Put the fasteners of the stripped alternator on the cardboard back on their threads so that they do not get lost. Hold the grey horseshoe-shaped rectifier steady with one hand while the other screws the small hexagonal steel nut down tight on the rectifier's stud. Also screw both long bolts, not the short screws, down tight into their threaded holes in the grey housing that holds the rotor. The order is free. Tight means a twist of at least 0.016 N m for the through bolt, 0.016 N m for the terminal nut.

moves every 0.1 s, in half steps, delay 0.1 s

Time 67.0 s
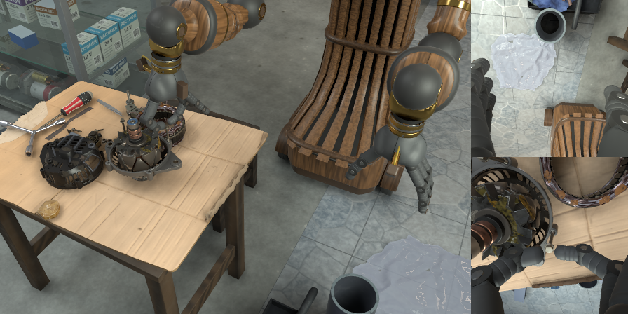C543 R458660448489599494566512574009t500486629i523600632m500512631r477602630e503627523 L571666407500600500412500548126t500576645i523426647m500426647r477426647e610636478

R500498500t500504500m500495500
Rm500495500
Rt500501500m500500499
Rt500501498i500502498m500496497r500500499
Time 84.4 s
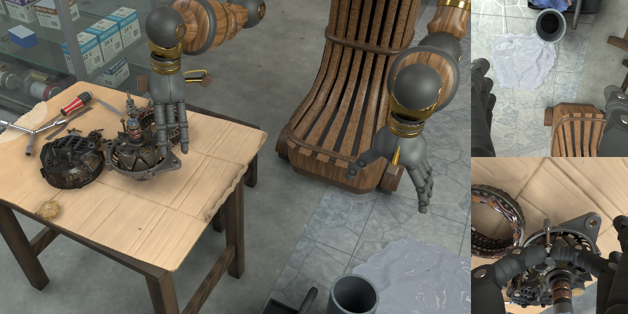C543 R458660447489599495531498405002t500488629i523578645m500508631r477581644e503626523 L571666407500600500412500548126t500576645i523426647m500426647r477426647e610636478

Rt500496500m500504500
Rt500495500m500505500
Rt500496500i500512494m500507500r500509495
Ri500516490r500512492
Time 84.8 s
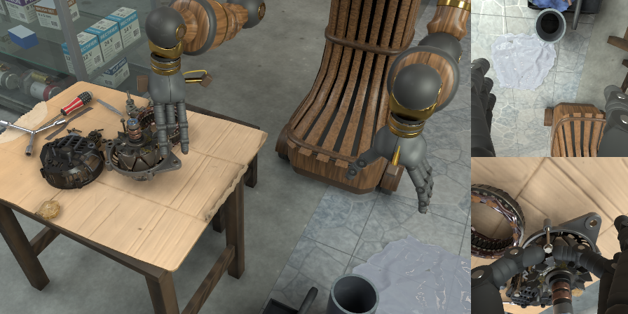C543 R458660447489599494531498405009t500485629i523579645m500511631r477585642e503627523 L571667407500600500412500548126t500576645i523426647m500426647r477426647e610636478

Ri500516489m500503500r500510493
Ri500509493
R500500500500494500500i500508494r500504497
R502500501503458502500i500506495r500504497
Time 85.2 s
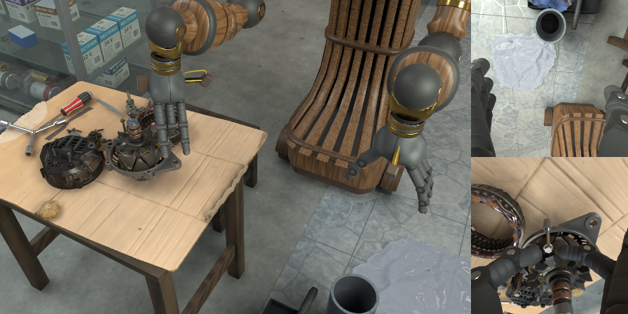C543 R458660447489599494531498405016t500483629i523593637m500516631r477596635e503627523 L571666407500600500412500548126t500576645i523426647m500426647r477426647e610636478

R502498501509420505500r500504496
R502498501510406506500i500505496r500504496
R502498501510404506500
R501500503511402505500r500502498
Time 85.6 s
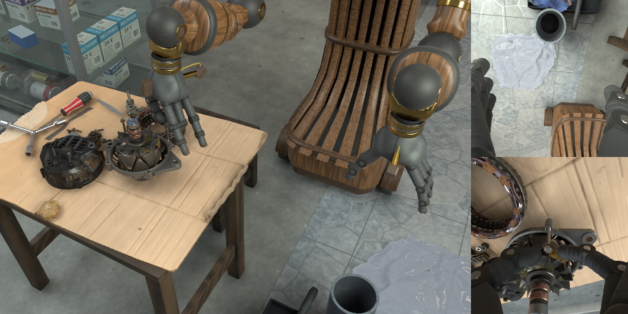C543 R458660447489599494573504432016t500482629i523599632m500516631r477598633e503627523 L571666407500600500412500548126t500576645i523426647m500426647r477426647e610636478

R499500502511402505500
R500500500510402506500
R500498500510402506500r500503498
R500498500510402506500
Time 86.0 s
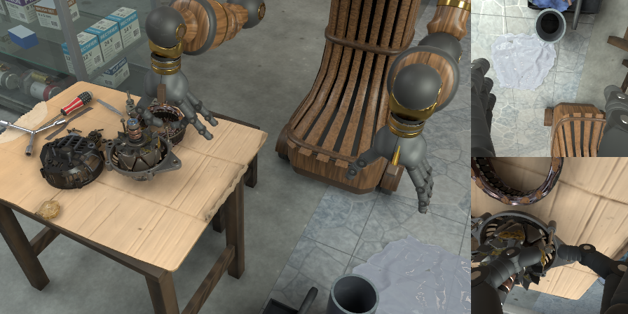C543 R458660447490599494599511501016t500482629i523602630m500516631r477596635e503627523 L571666407500600500412500548126t500576645i523426647m500426647r477426647e610636478

R499500502510402506500r500504497
R501500503510410506500r500504496
R500498500507444504500
R500498500r500504497
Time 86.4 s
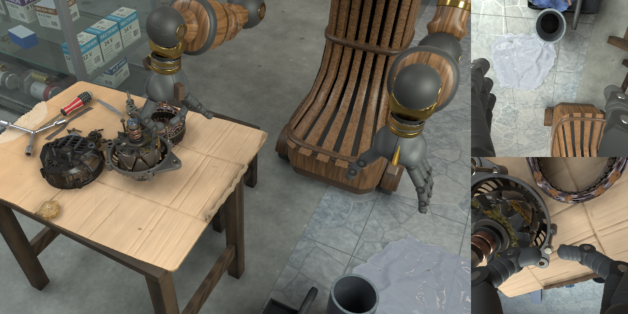C543 R458660448489599494572512568016t500482629i523602630m500516631r477600632e503627523 L571666407500600500412500548126t500576645i523426647m500426647r477426647e610636478

R500500500500498500500
hold
Rr500501499
R499498502
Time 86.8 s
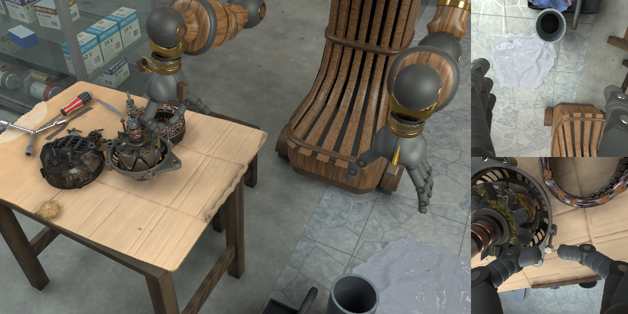C543 R458660448489599494566511574016t500482629i523602630m500516631r477603629e503627523 L571666407500600500412500548126t500576645i523426647m500426647r477426647e610636478

Rt500504500m500495500
Rt500505500
Rt500505500m500494500
Rt500504500m500494500
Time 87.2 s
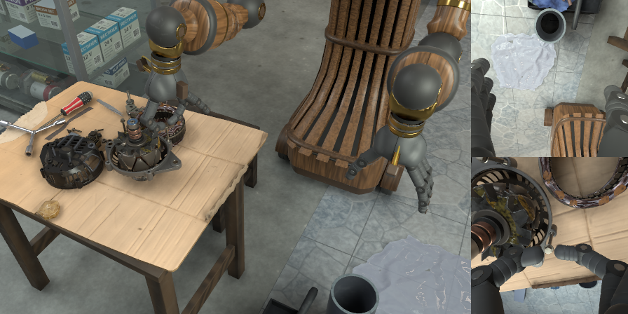C543 R458660448489599494566511574009t500485629i523602630m500512631r477603629e503627523 L571666407500600500412500548126t500576645i523426647m500426647r477426647e610636478

Rt500504500m500494500
Rm500494499
R500498500498506499500t500500499m500498499
R500500500495542497500t500502497i500499501m500495496r500498502
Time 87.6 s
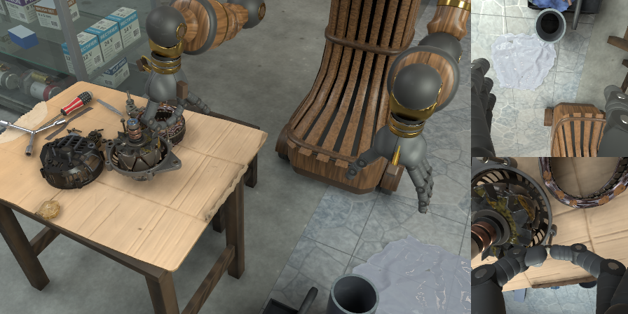C543 R458660448489599494567511574002t500488630i523602630m500508632r477603629e503627523 L571666407500600500412500548126t500576645i523426647m500426647r477426647e610636478

R500500500491580495500t500503497i500497503m500494495r500495504
R501500498490594494500t500504497i500495504m500492495r500494505
R501500498490596494500i500494505r500494505
R498498499490598494500t500505497i500494505m500491495r500494505
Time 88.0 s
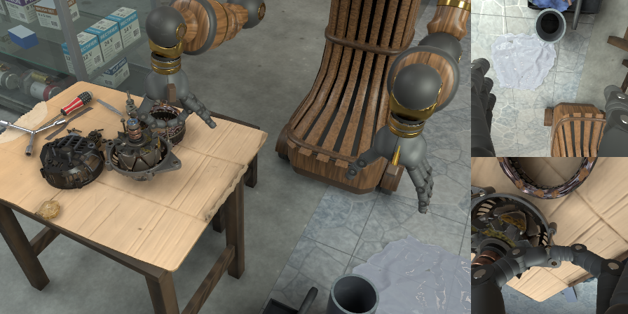C543 R458660448490599494597511523002t500488629i523598633m500508631r477598633e503627523 L571666407500600500412500548126t500576645i523426647m500426647r477426647e610636478

R498498499490598494500t500506497i500494505m500490495r500494505
R498500499489598495500i500495504m500489494
R498500499489598495500
R498500499490598494500t500506496i500497502m500488493r500498501
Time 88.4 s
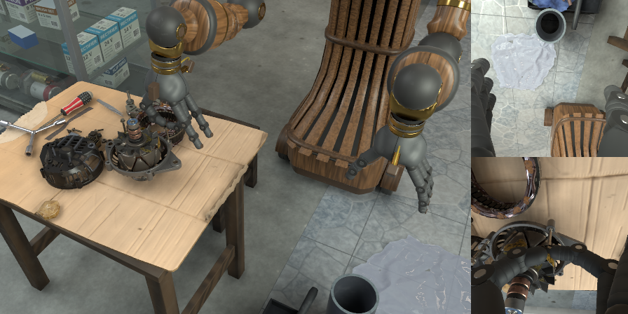C543 R458660447489599494586506450002t500488629i523592638m500508631r477592638e503627523 L571666407500600500412500548126t500576645i523426647m500426647r477426647e610636478

R498500499490598494500
R497500501491592495500i500498501r500499501
R497500501495556497500i500498501r500496503
R500500500498518499500t500505497m500491495r500496502
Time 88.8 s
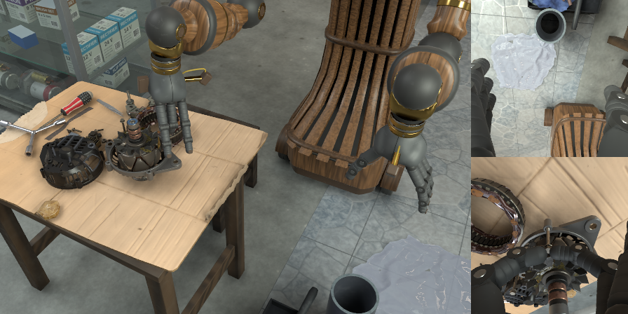C543 R458660447489599495534499406002t500488629i523589640m500508631r477590639e503627523 L571666407500600500412500548126t500576645i523426647m500426647r477426647e610636478

R500500500t500502499i500501500m500497498r500499500
Rt500499500m500501500r500504497
Rt500498500m500502500
Rt500496500m500504500
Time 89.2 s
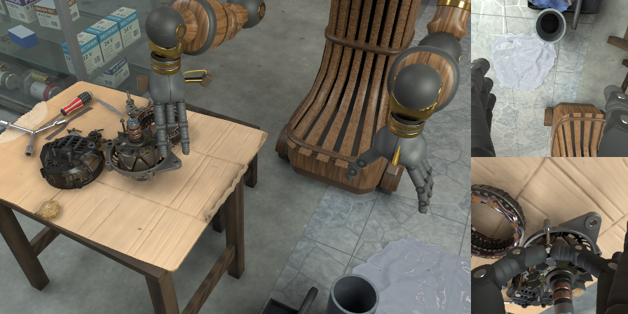C543 R458660447489599495531498405002t500488629i523589640m500508631r477585642e503627523 L571666407500600500412500548126t500576645i523426647m500426647r477426647e610636478

Rt500495500m500505500r500506496
Ri500506495m500507500r500506496
Rt500497500i500507495r500513490
Ri500508493r500510492
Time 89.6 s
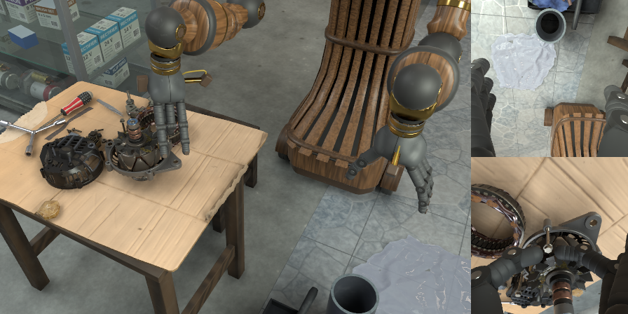C543 R458660447489599495531498405013t500483629i523592638m500514631r477591639e503627523 L571666407500600500412500548126t500576645i523426647m500426647r477426647e610636478

Ri500508493m500501499r500506495
R500500500500494500500i500504496r500504497
R500500500503458502500i500503498
R502500501509420505500
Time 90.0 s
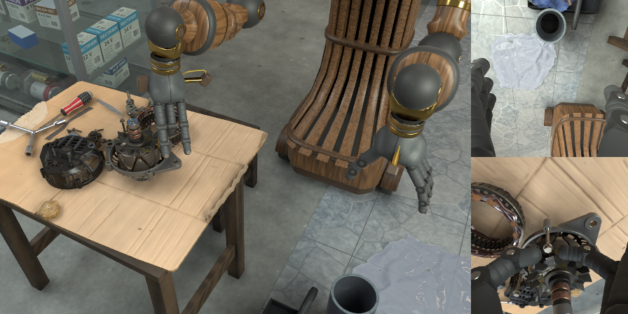C543 R458660447489599494537499407016t500482629i523596634m500516630r477597634e503627523 L571666407500600500412500548126t500576645i523426647m500426647r477426647e610636478

R502498501510406506500i500504497r500504497
R502498501510402506500i500505496r500504496
R502498501511402505500
R499500502511402505500
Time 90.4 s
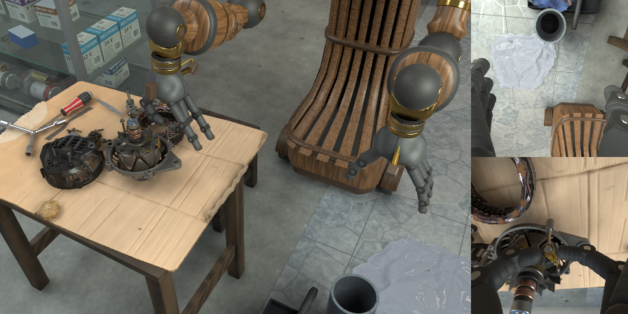C543 R458660447489599494589507456016t500482629i523601631m500516630r477600631e503627523 L571666407500600500412500548126t500576645i523426647m500426647r477426647e610636478

R499500502510402506500
R502500501510402506500r500501499
R500498500510402506500
R499498502510404506500
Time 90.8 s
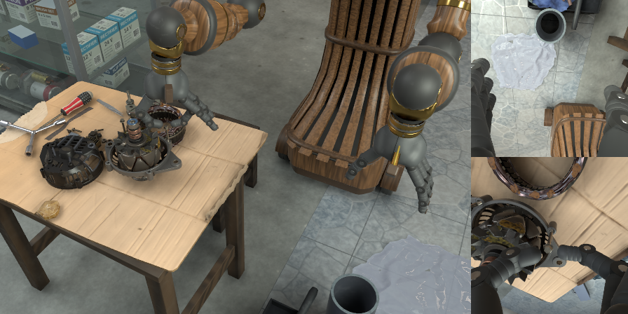C543 R458660448489599494595512530016t500482629i523603629m500516630r477602629e503627523 L571666407500600500412500548126t500576645i523426647m500426647r477426647e610636478

R499500502509410505500
R500500500506444501500
R500498500502482501500
hold
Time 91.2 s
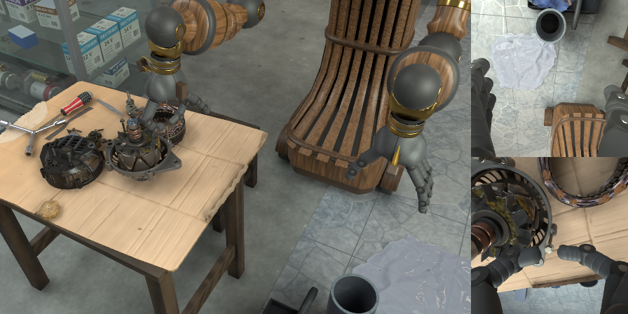C543 R458660448490599494566511574016t500482629i523603629m500516630r477603629e503627523 L571666407500600500412500548126t500576645i523426647m500426647r477426647e610636478

R502500501500500500500
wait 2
R500498500
Rt500504500m500496500
R500498500502500501500t500505500m500495500
Rt500505500
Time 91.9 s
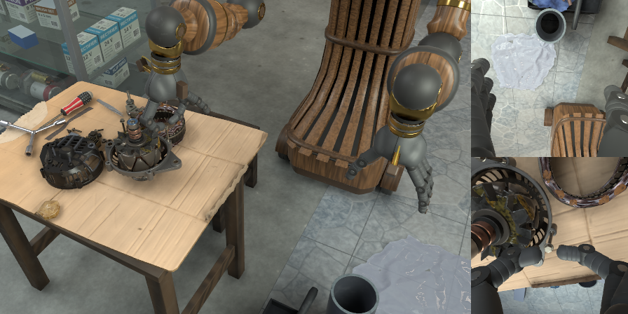C543 R458660448489599494566511574013t500484629i523603629m500514630r477603629e503627523 L571666407500600500412500548126t500576645i523426647m500426647r477426647e610636478

Rt500504500m500495500
Rt500504500m500495500
Rm500495500
Rt500504500m500495500
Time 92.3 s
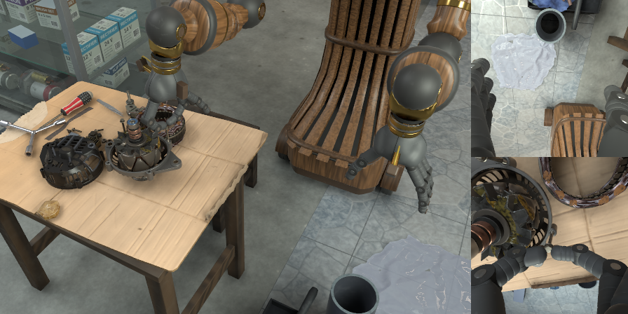C543 R458660448489599495566511574002t500488629i523603629m500508631r477603629e503627523 L571666407500600500412500548126t500576645i523426647m500426647r477426647e610636478

Rt500500499m500498499
Rt500503497i500497502m500494496r500497503
Rt500505495i500494505m500491493r500495505
R500500500498506499500t500506496i500494505m500490494r500494505
R500500500495542497500t500507496i500494505r500494505
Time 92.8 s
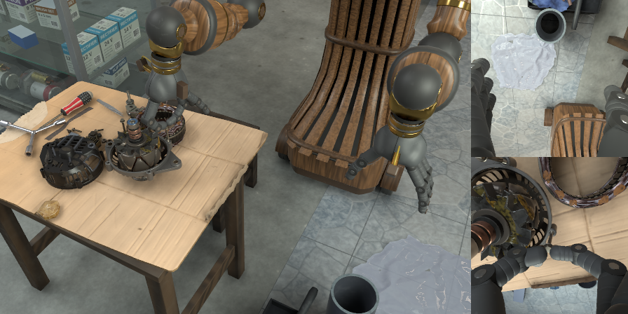C543 R458660448489599495566511574002t500488629i523600632m500508631r477601631e503627523 L571667407500600500412500548126t500576645i523426647m500426647r477426647e610636478

R500500500490580496500i500494505r500494505
R500500500489594495500i500493505r500493505
R500500500490596494500i500493504r500493505
R500500500490598494500
